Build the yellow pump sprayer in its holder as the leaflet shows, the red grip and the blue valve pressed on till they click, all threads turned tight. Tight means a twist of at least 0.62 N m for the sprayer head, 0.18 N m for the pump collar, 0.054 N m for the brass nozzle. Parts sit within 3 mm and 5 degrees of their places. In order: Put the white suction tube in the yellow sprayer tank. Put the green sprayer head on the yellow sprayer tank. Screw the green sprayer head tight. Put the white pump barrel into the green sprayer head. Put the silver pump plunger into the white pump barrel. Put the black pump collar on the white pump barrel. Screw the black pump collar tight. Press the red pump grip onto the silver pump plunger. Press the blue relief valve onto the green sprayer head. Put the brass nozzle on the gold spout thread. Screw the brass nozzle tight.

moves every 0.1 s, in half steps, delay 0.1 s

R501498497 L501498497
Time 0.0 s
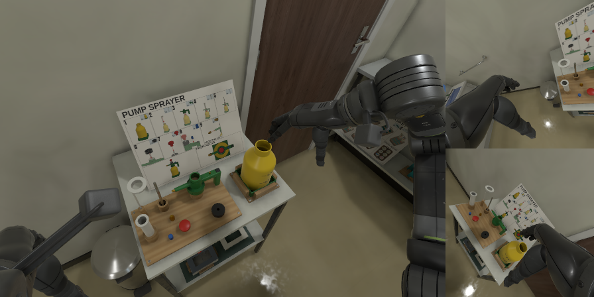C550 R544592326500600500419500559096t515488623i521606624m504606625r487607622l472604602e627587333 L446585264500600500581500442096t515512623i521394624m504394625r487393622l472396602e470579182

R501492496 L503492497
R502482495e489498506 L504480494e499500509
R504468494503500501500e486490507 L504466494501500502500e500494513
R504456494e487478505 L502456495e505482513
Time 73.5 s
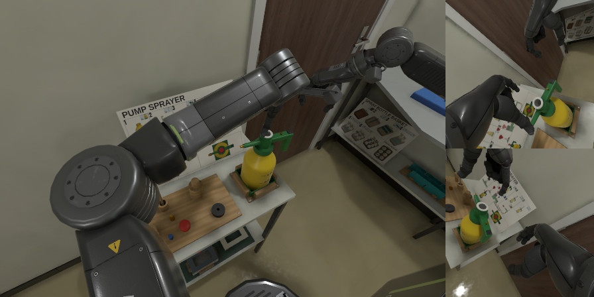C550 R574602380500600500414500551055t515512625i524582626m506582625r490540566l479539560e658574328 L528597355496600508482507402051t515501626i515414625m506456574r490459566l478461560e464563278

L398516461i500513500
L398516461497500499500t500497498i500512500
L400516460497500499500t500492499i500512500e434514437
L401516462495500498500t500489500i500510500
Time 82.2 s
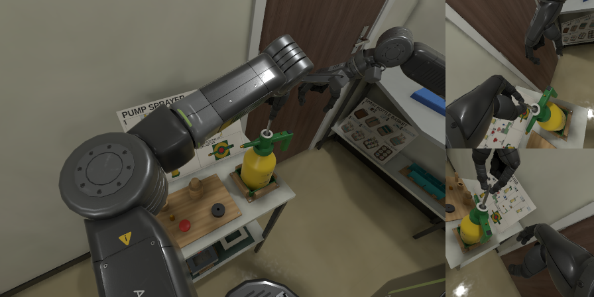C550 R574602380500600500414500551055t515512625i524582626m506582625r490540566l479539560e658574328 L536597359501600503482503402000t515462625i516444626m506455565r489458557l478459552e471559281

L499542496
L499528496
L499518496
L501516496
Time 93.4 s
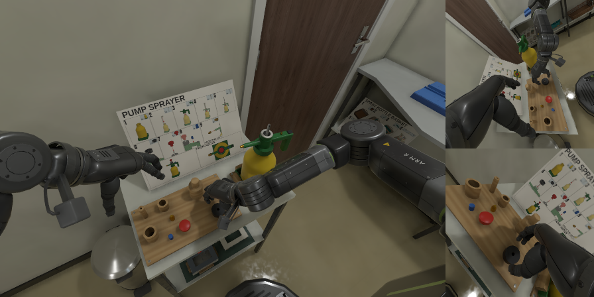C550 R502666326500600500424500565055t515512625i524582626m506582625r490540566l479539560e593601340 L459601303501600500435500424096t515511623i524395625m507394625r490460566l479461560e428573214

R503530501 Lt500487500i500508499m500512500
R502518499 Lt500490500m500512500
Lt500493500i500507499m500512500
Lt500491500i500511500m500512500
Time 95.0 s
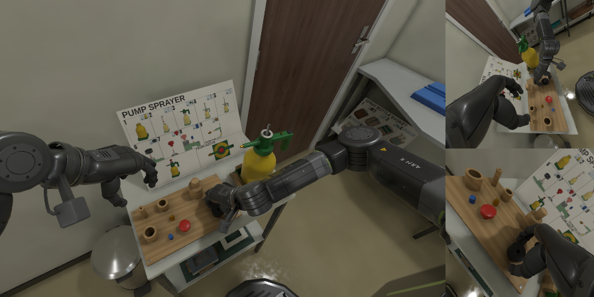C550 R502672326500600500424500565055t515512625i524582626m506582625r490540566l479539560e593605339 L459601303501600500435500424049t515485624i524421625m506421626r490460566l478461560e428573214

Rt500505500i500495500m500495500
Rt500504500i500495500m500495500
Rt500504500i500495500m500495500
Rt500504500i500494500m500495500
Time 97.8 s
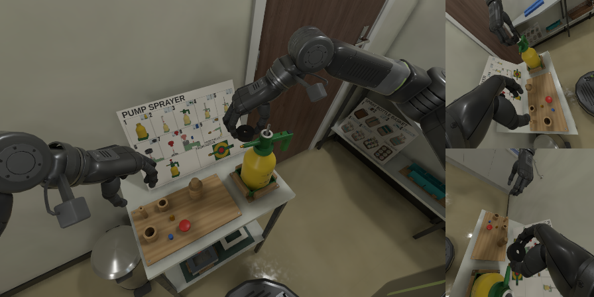C550 R522596347500600500403500477038t515520624i524573626m506573625r490543556l478541551e620569345 L459601303501600500435500424049t515485624i524421625m506421626r490460566l478461560e428573214

R575508553500454500500
R555502540502466499500
R534502522501478497500
R514500508
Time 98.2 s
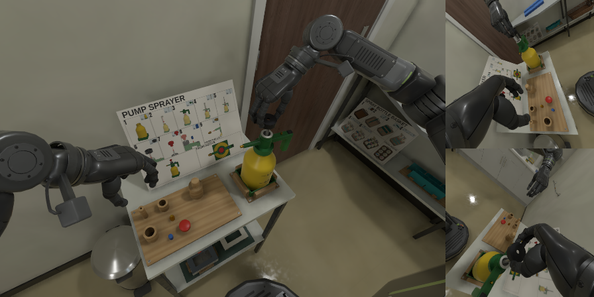C550 R535597357499600500413499452038t515520624i524573626m506573625r490543556l478541551e623572344 L459601303501600500435500424049t515485624i524421625m506421626r490460566l478461560e428573214

hold
hold
hold
R502510499501500502500t502516497i499490498
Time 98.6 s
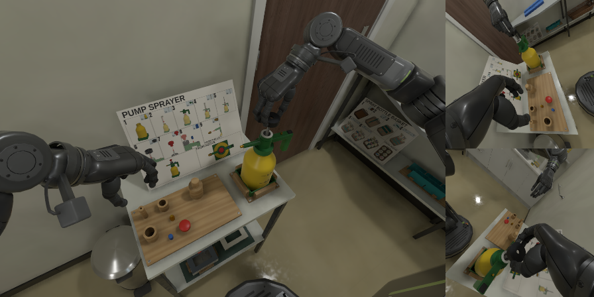C550 R537597358500600500415500448038t515520624i524573626m506573625r490543556l478541551e622572344 L459601303501600500435500424049t515485624i524421625m506421626r490460566l478461560e428573214

R503522501499500503500
R504524501
R502520499
R501516497501500502500
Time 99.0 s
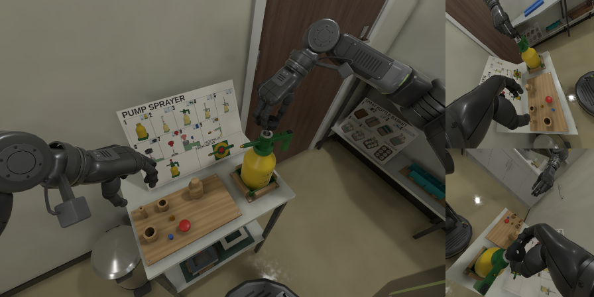C550 R537601359499600499415499448038t516519624i524573626m506572625r490543556l478541551e623574344 L459601303501600500435500424049t515485624i524421625m506421626r490460566l478461560e428573214

R501516497
R502516499
R502520499
R502522499
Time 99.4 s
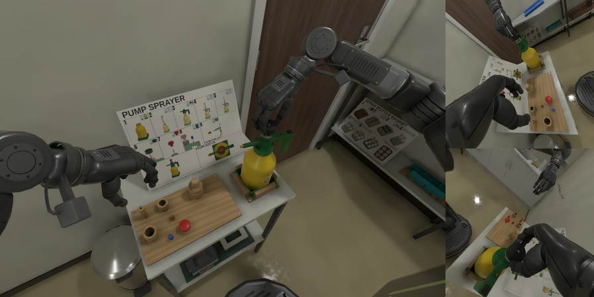C550 R537605359498600499415498448038t516519624i524573626m506572625r490543556l478541551e624577344 L459601303501600500435500424049t515485624i524421625m506421626r490460566l478461560e428573214

R502522499
R502520499
R502516499
R502508499
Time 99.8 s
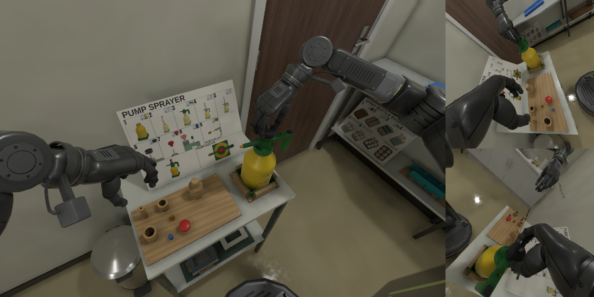C550 R537610359498600499415498448038t516519624i524573626m506572625r490543556l478541551e624578344 L459601303501600500435500424049t515485624i524421625m506421626r490460566l478461560e428573214

R502502499500504500500
R504500499500524500500
R504500499500546500500e539494490
R504500499500570500500
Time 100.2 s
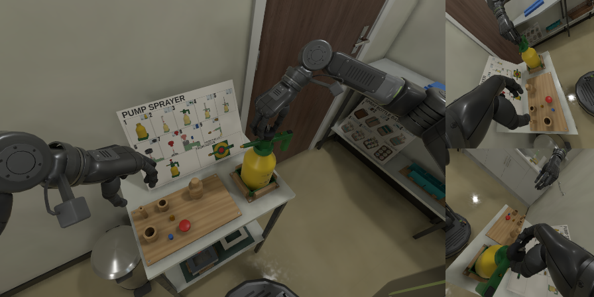C550 R536611359498600499411498454038t516519624i524573626m506572625r490543556l478541551e626579343 L459601303501600500435500424049t515485624i524421625m506421626r490460566l478461560e428573214

R504500499500588500500
R503500497500596500500
R503500497500596500500e529476492
R501500497501594502500
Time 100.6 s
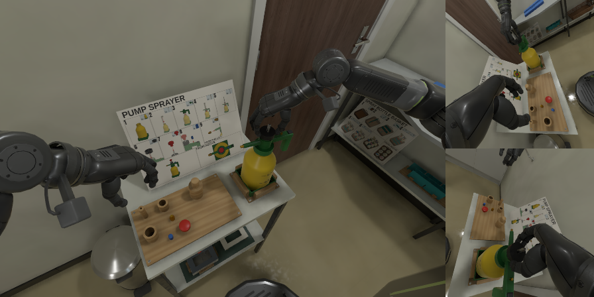C550 R537611359499600500402499518038t515519624i524573626m506572625r490543556l478541551e637575340 L459601303501600500435500424049t515485624i524421625m506421626r490460566l478461560e428573214

R501500497500596500500e481496507
R501500497500600500500
R501502497502608499500
R501500497502612499500 L501500497
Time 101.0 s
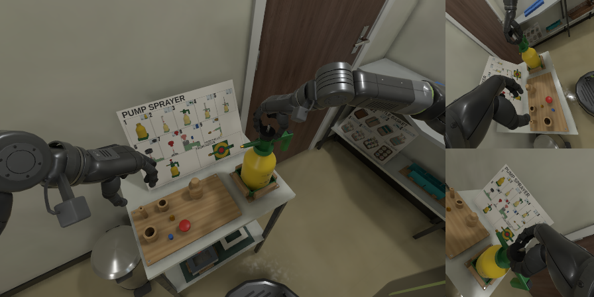C550 R537611359499600501430499571038t515519624i524573626m506572625r490543556l478541551e634574342 L459601303501600500435500424049t515485624i524421625m506421626r490460566l478461560e428573214

R499500496499618498500e391488523
R499502496499618498500e387462516
R499502496501616497500e389430505 Le500506500
R499500498501618497500e391416493
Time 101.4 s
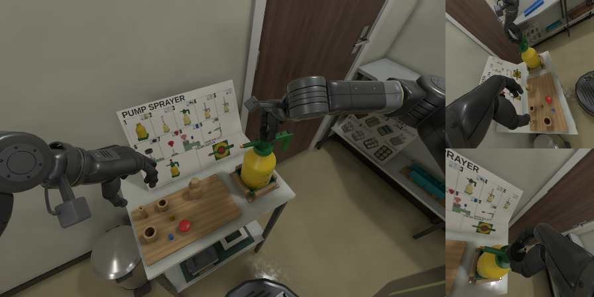C550 R537611359499600501503499600038t515519624i524573625m506572625r490543556l478541551e614570346 L459601303501600500435500424049t515485624i524421625m506421626r490460566l478461560e428573214

R499500498499618496500e398414482
R499500498499616496500e407424474
R502500499499598498500t504517497i498491498m500492497e425444474
R502500499500574500500e446464479 Le499494496
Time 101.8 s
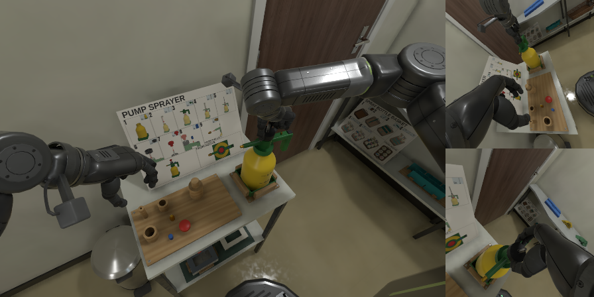C550 R537611359501600501576499565038t515519624i524573625m506572625r490543556l478541551e594554343 L459601303501600500435500424049t515485624i524421625m506421626r490460566l478461560e428574214

R502500499500546500500
hold
hold
hold
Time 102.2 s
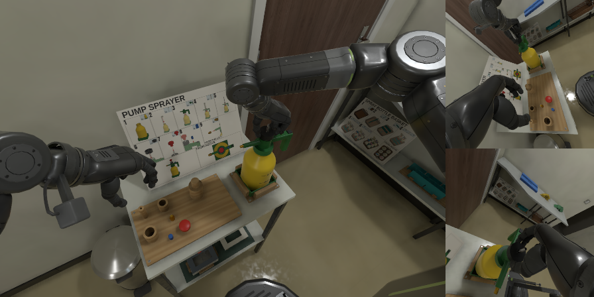C550 R536611359502600500594498533038t516519624i523573625m506572625r490543556l478541551e587549340 L459601303501600500435500424049t515485624i524421625m506421626r490460566l478461560e428573214

Rt502514497i499492498m500493498e496488495
Rt501506499i500497499m500497499
R500498500500498500500t500499500i500501500m500501500e493486494
R502500499500494500500t500499500i500501500m500501500e497482492
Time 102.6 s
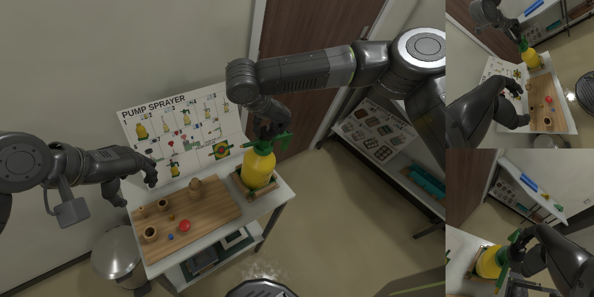C550 R536611359502600500594498534039t516519624i524573625m506572625r490543556l478541551e587548339 L459601303501600500435500424049t515485624i524421625m506421626r490460566l478461560e428573214

R502498499499476503500t500498500i500502500m500502500e504464488
R502498499499452503500t500498500i500502500m500502500
R504496499499424503500t500496500i500504500m500505500e544468497
R504498499499398503500i500505500m500506500r500500503l501498502
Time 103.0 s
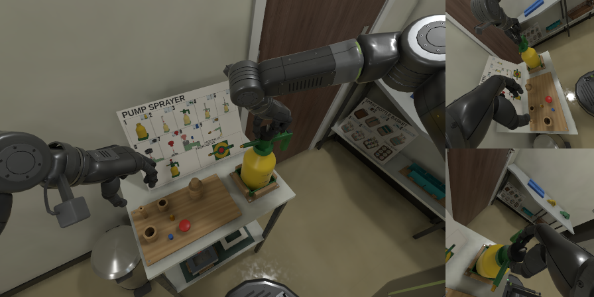C550 R536611359501600500587499550044t516517624i524576625m506575625r490543556l478541551e588542338 L459601303501600500435500424049t515485624i524421625m506421626r490460566l478461560e428573214

R504496499500386500500i500504500r500498506l500498505
R504498499500384500500i500501500m500501500r500499504l500499504
R504498499501386502500r500497504l500500506
R504498499501384502500t499500500r500498504
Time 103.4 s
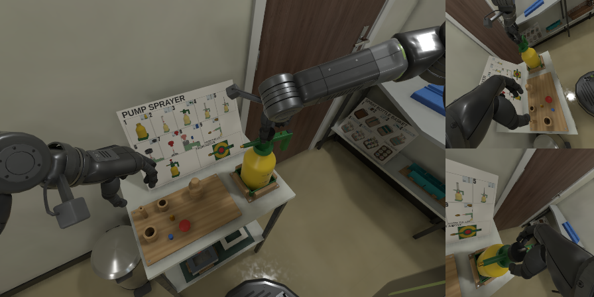C550 R536611359501600500517500599052t516513624i524581625m506581625r490542561l478540555e611540339 L459601303501600500435500424049t515485624i524421625m506421626r490460566l478461560e428573214

R504498499500386500500e611526495
R504498501498390501500
R504496501499400503500r500501501
R503498501499412503500e559526491
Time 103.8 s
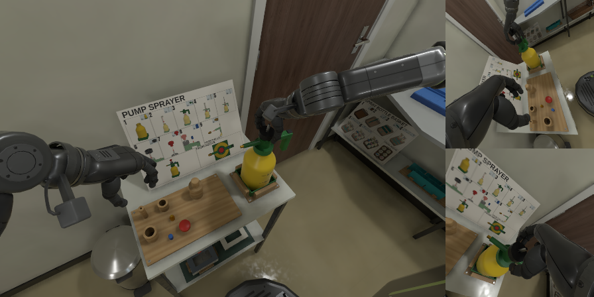C550 R537611358501600500440501580052t515513624i524580625m506580625r490540565l478540559e631547338 L459601303501600500435500424049t515485624i524421625m506421626r490460566l478461560e428573214

R503498501501420502500
R501496502501424502500r500500501
R501498502499424503500
R501498502498424501500e504566516
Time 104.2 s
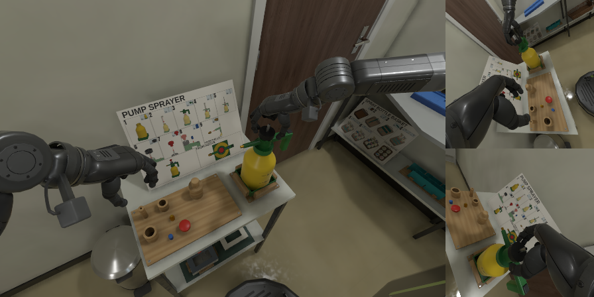C550 R537611359501600501406501534052t515513624i524580625m506580625r490540566l478540559e636552338 L459601303501600500435500424049t515485624i524421625m506421626r490460566l478461560e428573214

R503498501500418500500e487586522
R504500501500412500500e468592524 Le501504502
R502502499500412500500
R501496497501424502500
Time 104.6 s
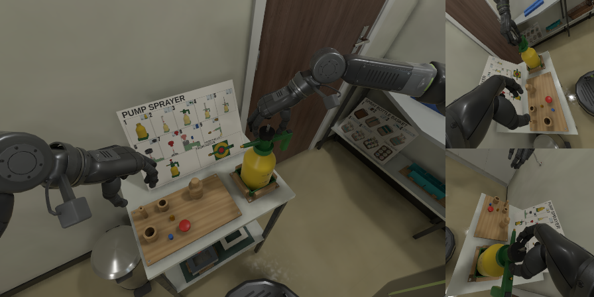C550 R537611359501600500403501475052t515513624i524580625m506580625r490540566l478540559e630568342 L459601303501600500435500424049t515485624i524421625m506421626r490460566l478461560e428573214

R501498496501446502500
R501496497500474500500
R502498499
R502498499500500500500
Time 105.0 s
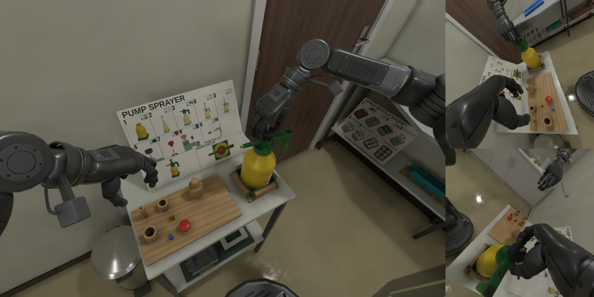C550 R537611359500600500416500446052t515513624i524580625m506580625r490540566l478540559e626570344 L459601303501600500435500424049t515485624i524421625m506421626r490460566l478461560e428573214

hold
Rt500502500i500498500m500498500
Rt500505500i500495500m500495500
hold
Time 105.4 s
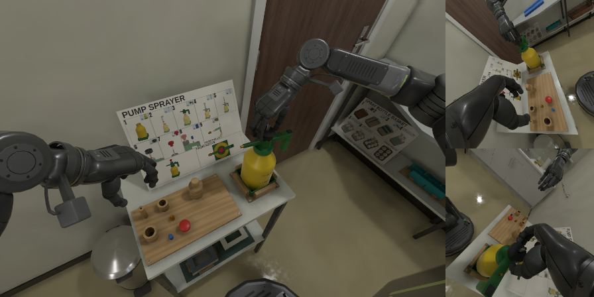C550 R537611359500600500416500446050t515514624i524579625m506579625r490540566l478540559e625570344 L459601303501600500435500424049t515485624i524421625m506421626r490460566l478461560e428573214

Rt500504500i500495500m500496500
Rt500504500i500495500m500496500
Ri500501500m500501500
Rt500504500i500499500m500499500r500500499
Rt501511498i499495499m500495499r500500497l501500498
R501498497500502500500t501516497i499491499m500491498
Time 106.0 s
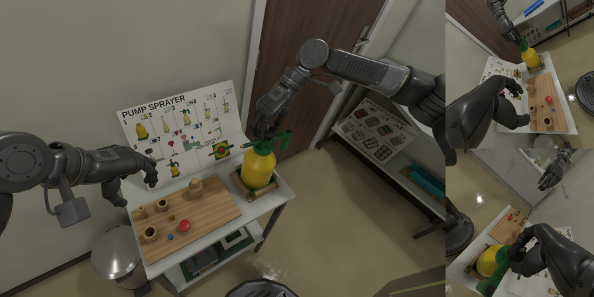C550 R537611359500600500416500446042t515519624i524576625m506576625r490540566l478540559e625570344 L459601303501600500435500424049t515485624i524421625m506421626r490460566l478461560e428573214

R501500497500520500500r500500497l501500497
R501500497500544500500t501517497i499490499m500490498r500500497
R504500499502568499500i499490498r500500497l500500498
R504500499502584499500m500491498r500500497l500500498e550472484
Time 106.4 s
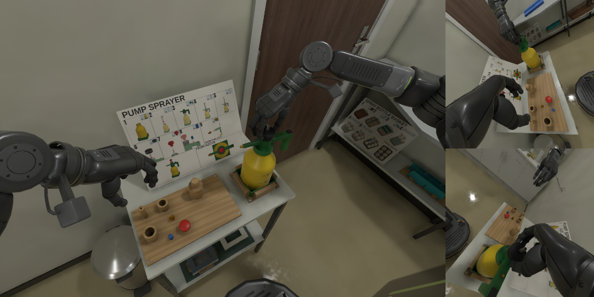C550 R536611359500600500406500465039t514520624i524573626m506574625r490540562l479540556e631569342 L459601303501600500435500424049t515485624i524421625m506421626r490460566l478461560e428573214

R504500499500590500500
R504500499500588500500t503517496i498492498r500501497l500501498
R502500499500586500500e508468493
R502500499501586502500e492462496
